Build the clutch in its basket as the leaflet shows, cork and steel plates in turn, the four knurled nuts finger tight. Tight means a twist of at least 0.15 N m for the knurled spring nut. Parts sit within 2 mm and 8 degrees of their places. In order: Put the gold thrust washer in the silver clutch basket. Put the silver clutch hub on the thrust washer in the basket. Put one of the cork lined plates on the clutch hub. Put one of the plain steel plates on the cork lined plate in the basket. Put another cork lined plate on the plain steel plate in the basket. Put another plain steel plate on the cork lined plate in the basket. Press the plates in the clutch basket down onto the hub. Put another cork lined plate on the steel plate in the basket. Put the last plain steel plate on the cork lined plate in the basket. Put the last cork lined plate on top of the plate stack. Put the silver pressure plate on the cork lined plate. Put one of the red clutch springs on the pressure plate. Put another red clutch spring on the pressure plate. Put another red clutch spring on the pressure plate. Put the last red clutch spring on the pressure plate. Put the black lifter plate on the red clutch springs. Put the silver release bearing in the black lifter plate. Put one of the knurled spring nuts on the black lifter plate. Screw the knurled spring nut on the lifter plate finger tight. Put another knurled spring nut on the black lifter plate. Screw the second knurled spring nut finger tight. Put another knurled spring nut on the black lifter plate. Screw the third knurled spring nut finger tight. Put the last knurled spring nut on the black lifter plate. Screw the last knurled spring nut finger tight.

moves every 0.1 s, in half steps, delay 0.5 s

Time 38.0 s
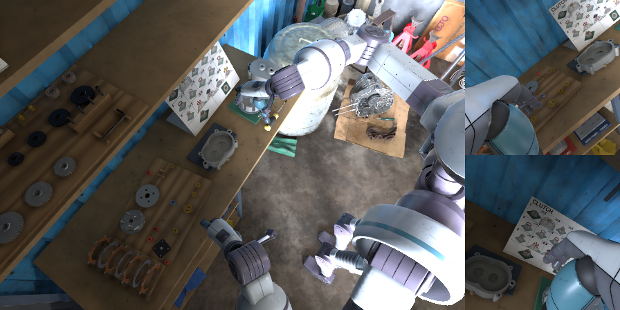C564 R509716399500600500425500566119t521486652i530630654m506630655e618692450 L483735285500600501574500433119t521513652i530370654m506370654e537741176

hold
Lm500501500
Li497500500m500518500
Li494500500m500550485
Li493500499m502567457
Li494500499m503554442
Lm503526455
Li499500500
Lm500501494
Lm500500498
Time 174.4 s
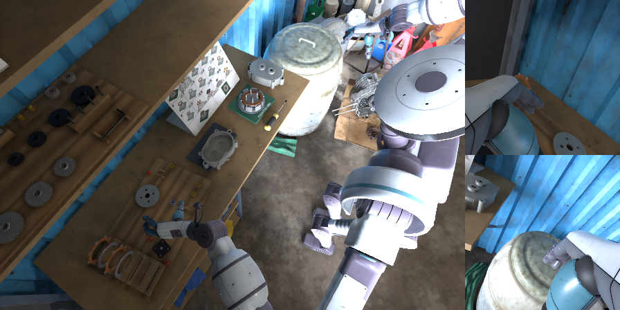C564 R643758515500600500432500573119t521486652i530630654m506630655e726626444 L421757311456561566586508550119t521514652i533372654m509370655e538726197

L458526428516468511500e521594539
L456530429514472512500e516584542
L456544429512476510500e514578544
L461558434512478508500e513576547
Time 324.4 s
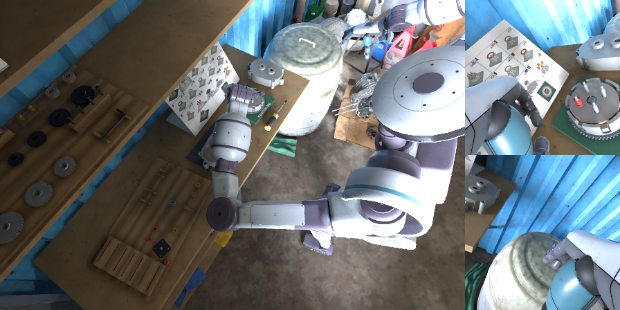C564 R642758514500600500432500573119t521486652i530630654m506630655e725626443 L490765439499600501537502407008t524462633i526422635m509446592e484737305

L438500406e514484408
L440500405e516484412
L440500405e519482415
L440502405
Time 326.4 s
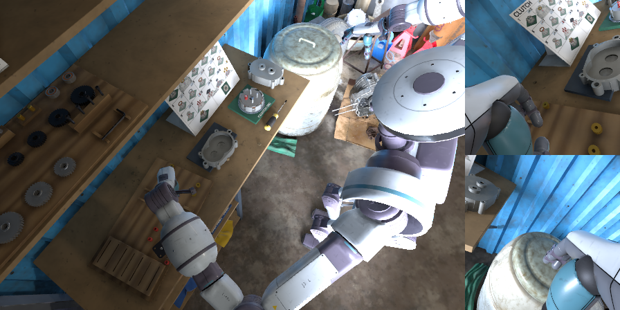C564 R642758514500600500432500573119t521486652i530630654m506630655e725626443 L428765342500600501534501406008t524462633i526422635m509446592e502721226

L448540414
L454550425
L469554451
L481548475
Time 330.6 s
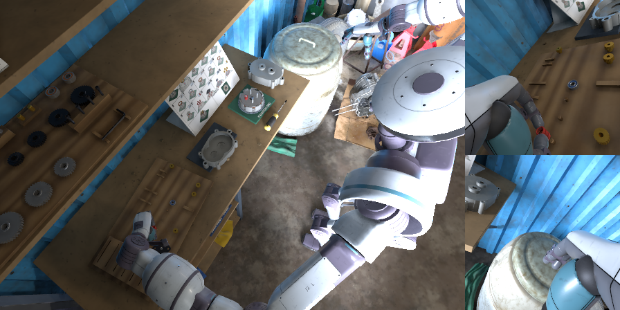C564 R642758514500600500432500573119t521486652i530630654m506630655e725625443 L404784303500600501532501405001t524458633i527427635m509446580e506724221

L554446573e497480496
L558458583e496484501
L561470589
L563480590
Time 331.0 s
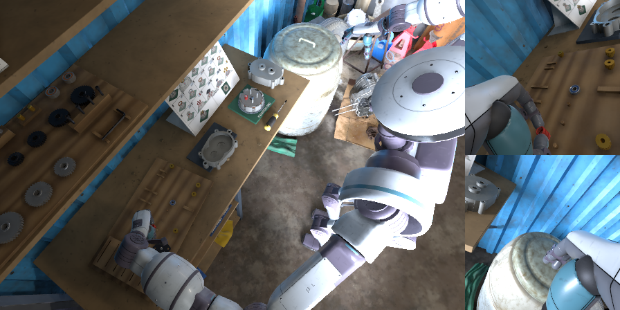C564 R642758514500600500432500573119t521486652i530630654m506630655e725625443 L405778305499600501532501405001t524458633i527427635m509445579e506722221

L563486590500498498500
L563488590
L566492592502500500500e484508523
L565494590502500500500e481506528
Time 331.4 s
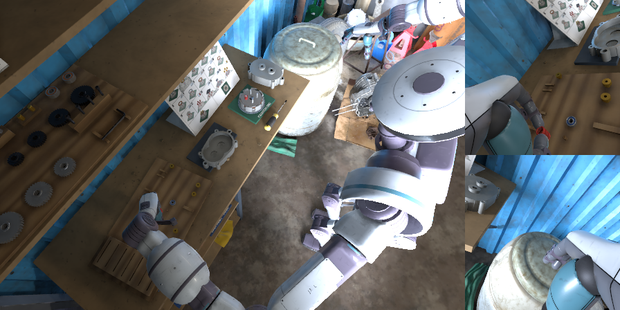C564 R642758514500600500432500573119t521486652i530630654m506630655e725626443 L414767317499600500533501406001t524458633i527427635m509445579e506718220

L563496590e478510535
L564498592e475516541
L564500592e474520547
L564502592e473518552
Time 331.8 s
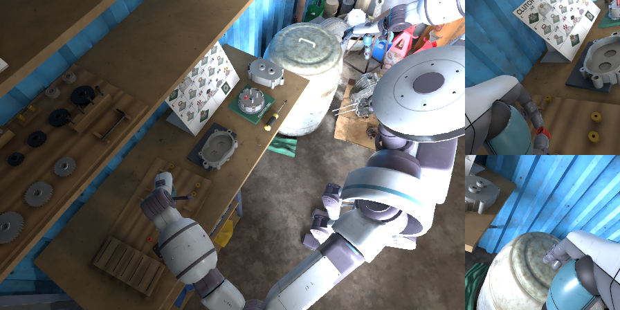C564 R642758514500600500432500573119t521486652i530630654m506630655e725626443 L428763338500600500534500406001t524458633i527427635m509445579e503720224

L564498592502498500500
L566500592
L565500590
L566500592500500502500
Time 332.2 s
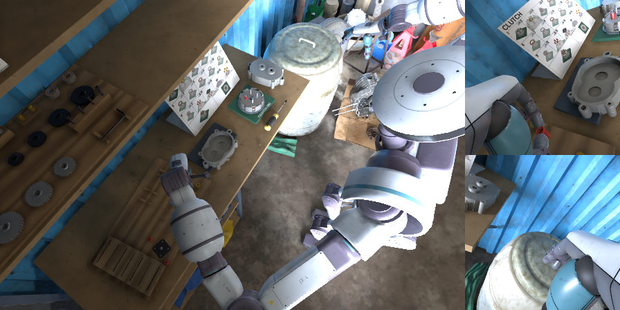C564 R642758514500600500432500573119t521486652i530630654m506630655e725626443 L440762354500600500534501406001t524458633i527427635m509445579e499722231

L564500592e473518576
L566500592e474514582
L563498590500500500500e475512588
L566498592e480518589
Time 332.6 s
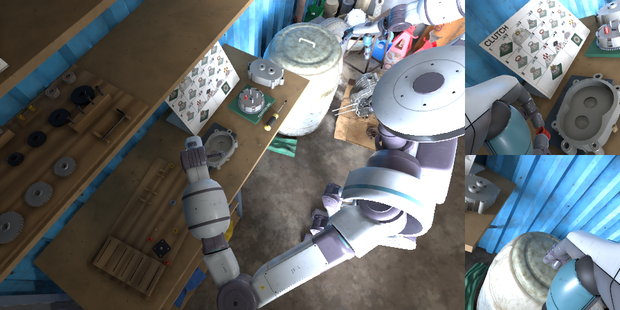C564 R642758514500600500432500573119t521486652i530630654m506630655e725626443 L455762376500600501535501406001t524458633i527427635m509445579e493726242

L566502592500498500500e482516593
L566500592
L563500590
L564500592
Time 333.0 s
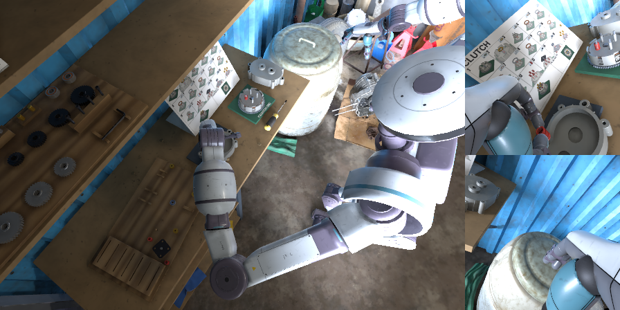C564 R642758514500600500432500573119t521486652i530630654m506630655e725626443 L469762395499600501536501407001t524458633i527427635m509445579e487730258

L564500592e496510600
L566502592500498500500e500506602
L565504590e507506602
L566502592e510506602
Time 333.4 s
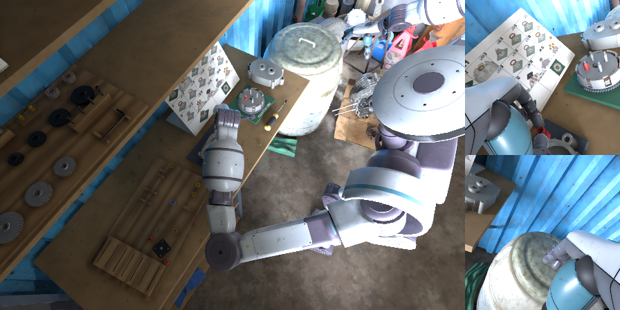C564 R642758514500600500432500573119t521486652i530630654m506630655e725626443 L482762414500600500536501407001t524458633i527427635m509445579e484733277

L565508590502498502500e514508601
L563510590e520508598
L561514587
L552516576
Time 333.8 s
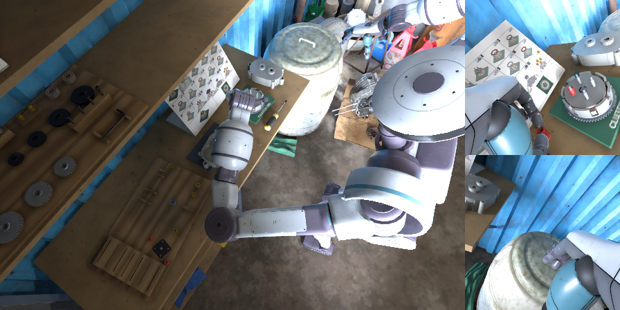C564 R642758514500600500432500573119t521486652i530630654m506630655e725626443 L496762433500600500537500407001t524458633i527427635m509445579e483736298

L541524556
L522520533
L508512511
hold
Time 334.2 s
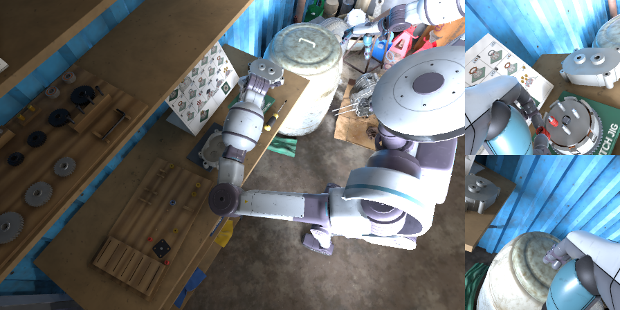C564 R642758514500600500432500573119t521486652i530630654m506630655e725625443 L509763451500600500538500408001t524458633i527427635m509445579e486737319

hold
hold
L502506502
L502512502
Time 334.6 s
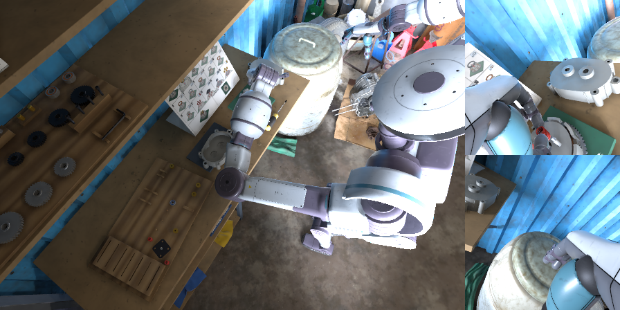C564 R642758514500600500432500573119t521486652i530630654m506630655e725626443 L518767463499600500538500408001t524458633i527427635m509445579e491740333

L500516500
L500516498
L500520498
L500524500
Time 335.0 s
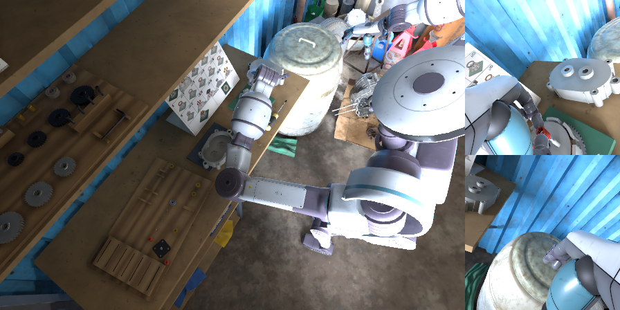C564 R642758514500600500432500573119t521486652i530630654m506630655e725626443 L518768464499600501538501408001t524458633i527427635m509445579e491740332

L500526500e502506498
L500528500
L498526500
L500526500
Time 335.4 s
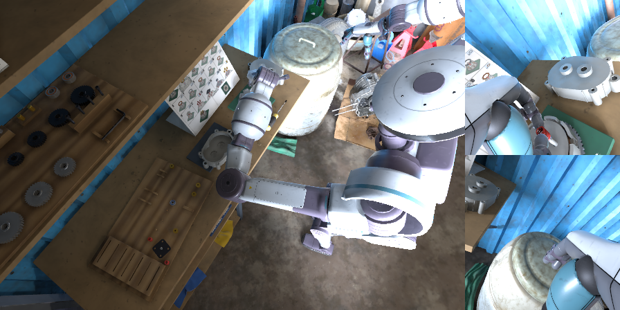C564 R642758514500600500432500573119t521486652i530630654m506630655e725626443 L518770464499600501538501407001t524458633i527427635m509445579e491742332

L500514500
L500506500
hold
hold
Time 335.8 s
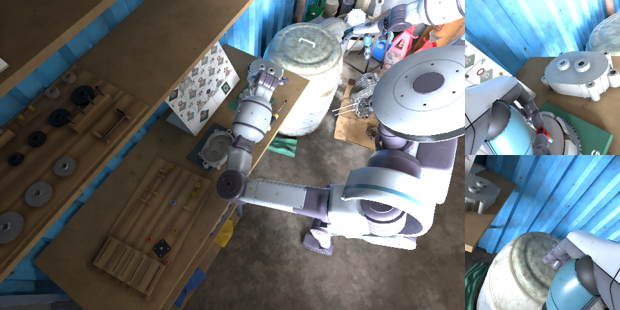C564 R642758514500600500432500573119t521486652i530630654m506630655e725626443 L518776464499600501538501407001t524458633i527427635m509445579e492743331

Lt501496499i501504498m500499500
Lt500499499i500501499
Lt500501500i500499500m500501500
Lm500501500
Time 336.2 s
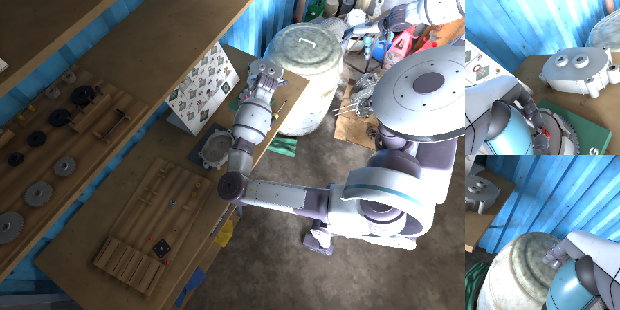C564 R642758514500600500432500573119t521486652i530630654m506630655e725626443 L518779464499600501538501407001t524458633i527427635m509445579e492745331

Lt500501500i500499500
Lt500501500i500499500
Lt500503500i499497500
Lt500504500
Lt500503500i500498500
Lt501500500m500499500
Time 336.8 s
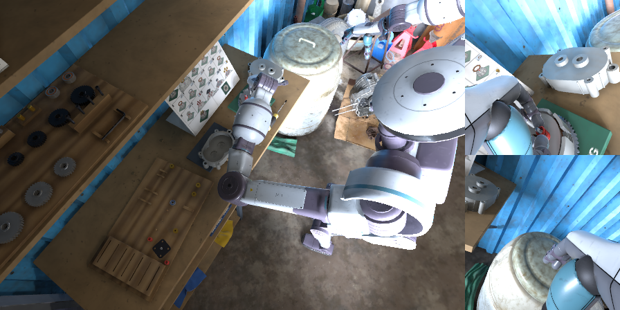C564 R642758514500600500432500573119t521486652i530630654m506630655e725626443 L518779464499600501538502407003t524459633i527426636m509445579e492745330

L500498500t500499500
L500480500t500499500
L497458496
L486444480i500499500m500501505
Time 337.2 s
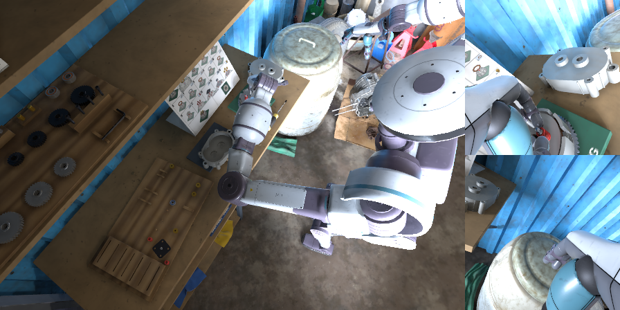C564 R642758514500600500432500573119t521486652i530630654m506630655e725626443 L518779464499600501538502407008t524462633i526423636m509445579e492745330

L470446457m500502509e475468464
L453460429m500501511e469474432
L439474413i499500500e471482410
L434484404m499499505e477492398
L432488405498502498500e481488396
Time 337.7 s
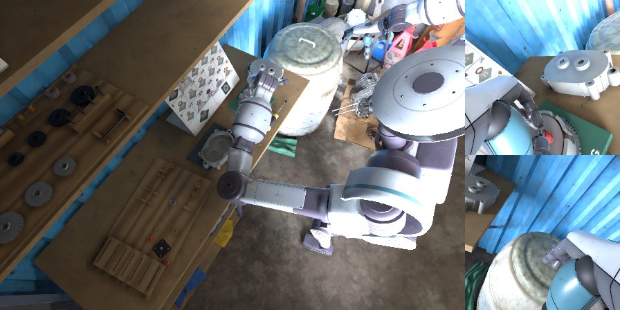C564 R642758514500600500432500573119t521486652i530630654m506630655e725626443 L518775464499600501538501407008t524462633i527423636m509445579e492744331

L434494404m500500502e485488395
L434496404e491488394
L434498404m500500501e497488393
L434496404500502500500
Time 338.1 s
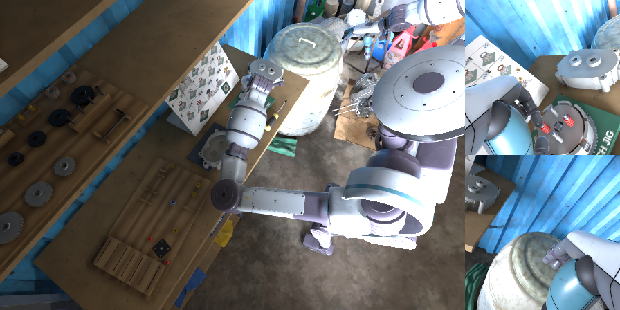C564 R642758514500600500432500573119t521486652i530630654m506630655e725625443 L509766451499600501538502408007t524462633i527422636m509446590e486739318

L434500404
L434500404
L434500406e513480402
L432500407e515476406
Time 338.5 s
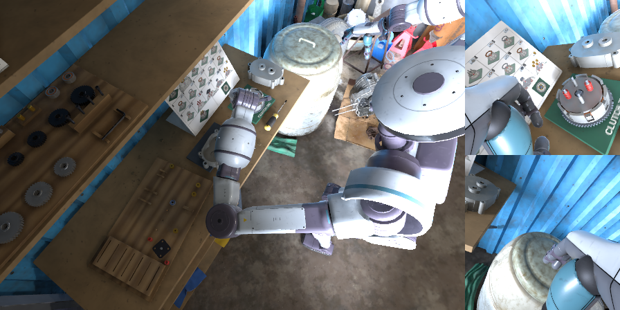C564 R642758514500600500432500573119t521486652i530630654m506630655e725626443 L495765431499600501537501407007t524462633i526422636m509446592e483737296

L434500404e520478409
L434500404500502498500e523480414
L434500404e525478416
L432500405e526476422
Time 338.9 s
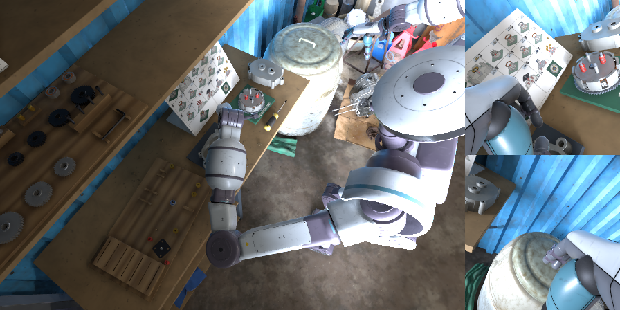C564 R642758514500600500432500573119t521486652i530630654m506630655e725626443 L482764412499600501536501407008t524462633i526422636m508446593e485735274

L434500404e529476428
L434500404498500500500e529478434
L434500406e529478438
L434502406500502500500e528480444
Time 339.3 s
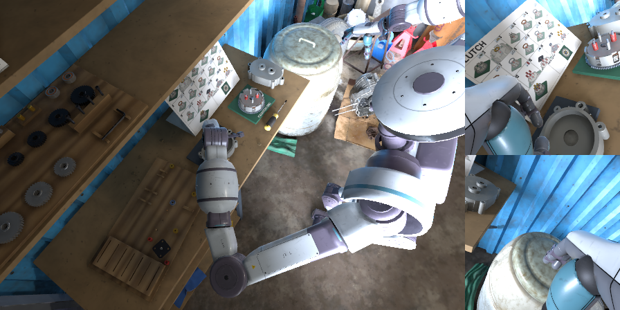C564 R642758514500600500432500573119t521486652i530630654m506630655e725626443 L468764392499600501536501407008t524462633i526422636m508446593e489730254

L432498405e529478446
L434502404
L434500404
L434500404
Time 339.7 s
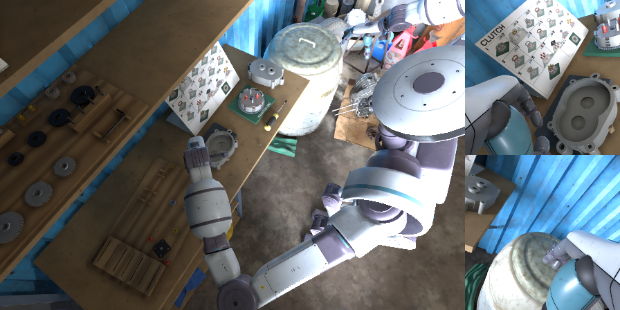C564 R642758514500600500432500573119t521486652i530630654m506630655e725626443 L456764375500600501535501407008t524462633i526422636m508446593e495725239

L434502404
L434504406498502500500
L434504406e513488481
L434508404e509486484
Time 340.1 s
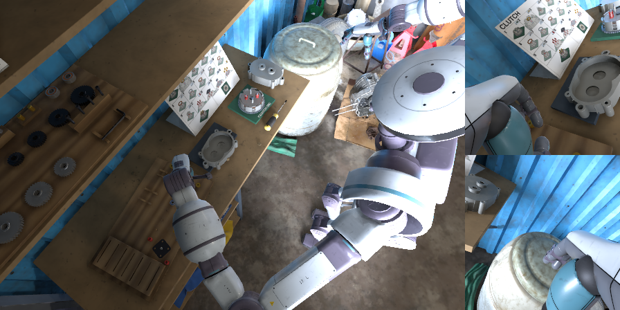C564 R642758514500600500432500573119t521486652i530630654m506630655e725626443 L440764352499600501534501406008t524462633i526422636m508446593e501721227

L434510404500500500500e508490488
L434516406e503498495
L434518406
L436526408498502500500
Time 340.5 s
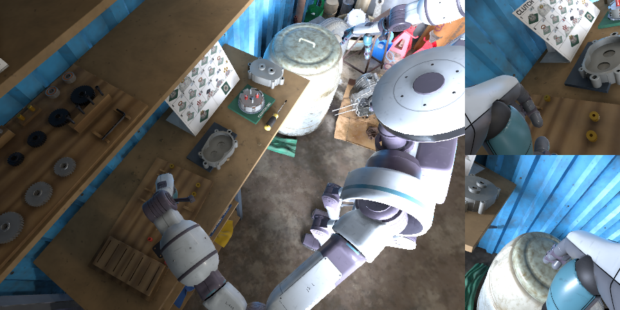C564 R642758514500600500432500573119t521486652i530630654m506630655e725625443 L426764333499600501534501406008t524462633i526422636m508446593e505719221

L440538415
L448550426
L462556450
L479550473
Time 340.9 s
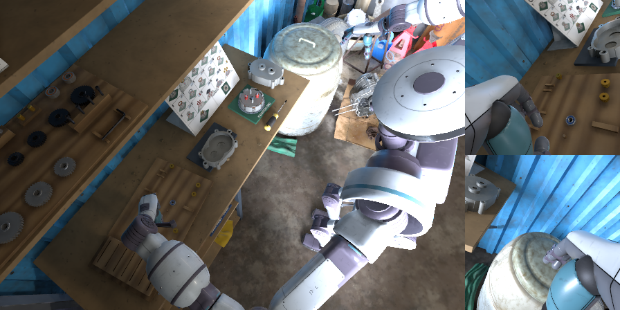C564 R642758514500600500432500573119t521486652i530630654m506630655e725626443 L412766313500600501533501406008t524462633i526422636m508446593e507717218

L494532491
L500510498
hold
hold
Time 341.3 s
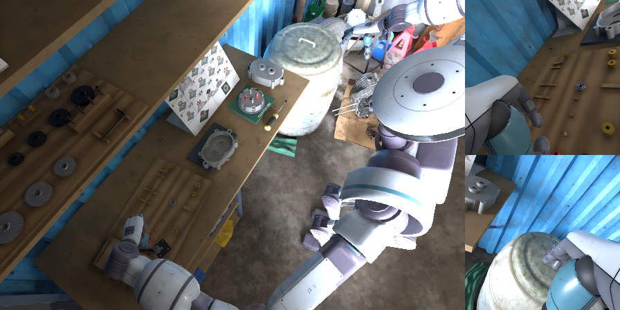C564 R642758514500600500432500573119t521486652i530630654m506630655e725626443 L400774295500600501532501405008t524462633i526422636m508446593e506720221

L505516505t500501500i500498500e502498498
L508532511t500502500i500497500e504502497
L510538510
L507536507
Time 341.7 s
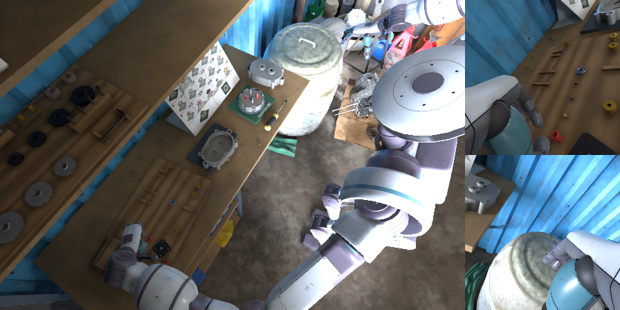C564 R642758514500600500432500573119t521486652i530630654m506630655e725625443 L397781291500600501532501405008t524462633i526422636m508446593e505723222

L505530503t500501500
L500524502
L500514500
L500506500
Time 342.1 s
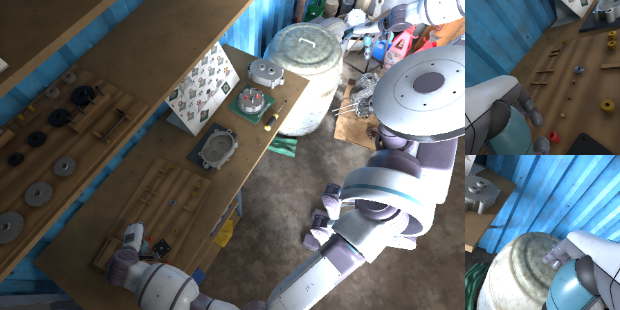C564 R642758514500600500432500573119t521486652i530630654m506630655e725626443 L398784293499600500532500405009t524463633i526420636m508446593e505723222

hold
hold
Lt500497500i500504499
Lt500495500i500506500
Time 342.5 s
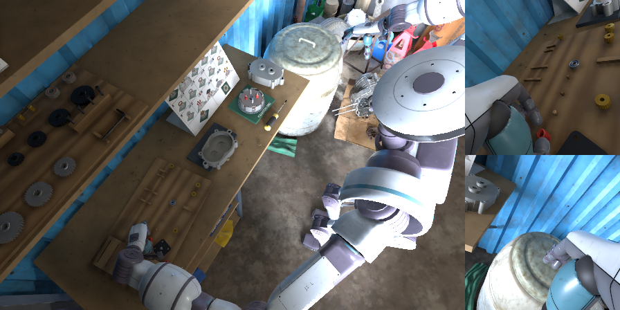C564 R642758514500600500432500573119t521486652i530630654m506630655e725626443 L399790294499600500532501405011t524464633i526419636m508446593e506725222

L498500498
Li501505500
Lt500498500i501505500
Li501506500
Lt500501499i500501499
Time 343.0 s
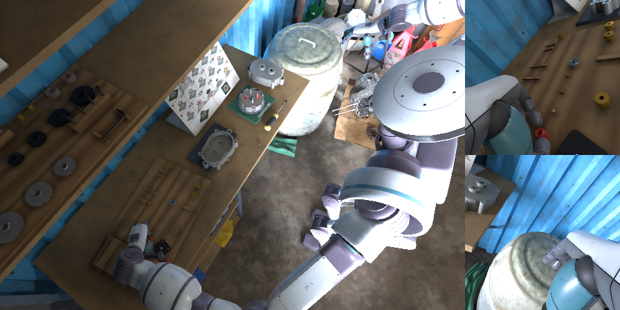C564 R642758514500600500432500573119t521486652i530630654m506630655e725626443 L399791294499600500532501405009t524463633i526421635m508446593e506725222

Lt500499498i500502497m500500497
Lt501496498i501503497m500501496
Lt501496498
L500498500t501495499i501505499m500500496
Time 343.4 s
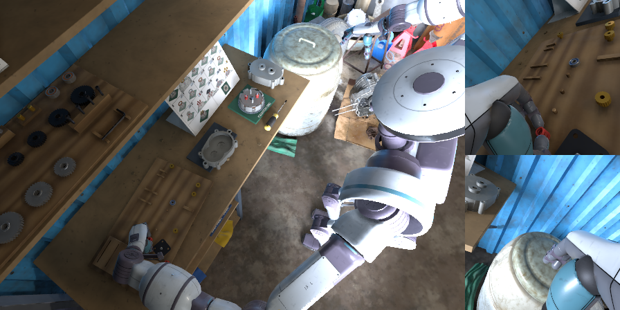C564 R642758514500600500432500573119t521486652i530630654m506630655e725626443 L399791293499600500532501405003t524460633i527427636m508446593e506725222

L500492500m500500496
L500484500t500495499m500500496
L500478500t500494498i500505498m500500496
L500474500m500500496
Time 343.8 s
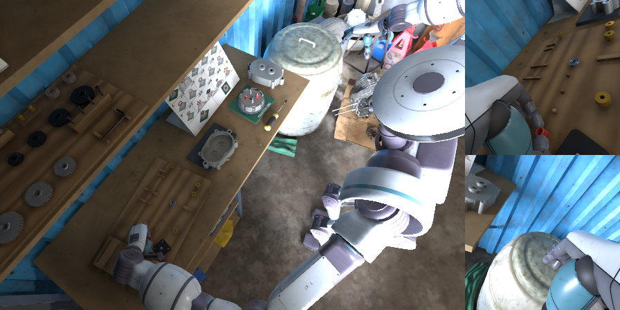C564 R642758514500600500432500573119t521486652i530630654m506630655e725626443 L399791293499600500532501405002t524460632i527428634m508446590e506725222

L500470500
L500474500m500500497
hold
Lm500499498
